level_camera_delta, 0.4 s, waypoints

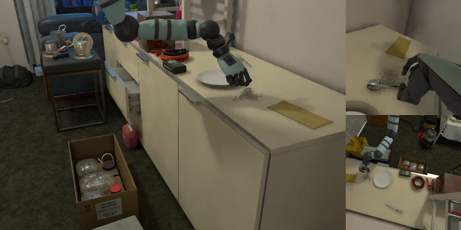R 253 446 1163, 25 94 24, 50 9 -86, 10, tips 15 29 108, 22 64 109, 5 43 74, -11 40 66, -27 38 59. Base. Camera 1228, 0 44 90, 100 1 0

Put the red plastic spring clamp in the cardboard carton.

R500483498495500496501t500500500i500500501m500500500r500500499l500500500 B500500500
